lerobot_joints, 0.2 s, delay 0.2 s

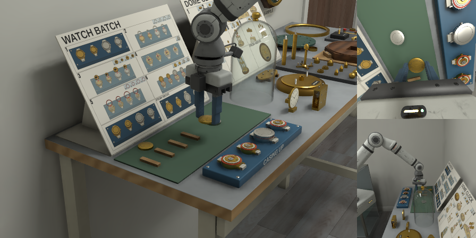R joints -36 40 94 0 45 -59, 529 336 63, 0 0 -100, -100 -9 0, 44. Torso joints 530. Camera -326 1073 565, 73 -55 -41, -61 -80 -1
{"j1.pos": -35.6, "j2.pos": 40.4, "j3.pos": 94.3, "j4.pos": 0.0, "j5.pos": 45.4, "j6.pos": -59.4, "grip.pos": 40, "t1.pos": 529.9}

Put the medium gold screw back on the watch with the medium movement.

{"j1.pos": -42.2, "j2.pos": 35.6, "j3.pos": 101.3, "j4.pos": 0.2, "j5.pos": 43.6, "j6.pos": -102.3, "grip.pos": 31, "t1.pos": 529.9}
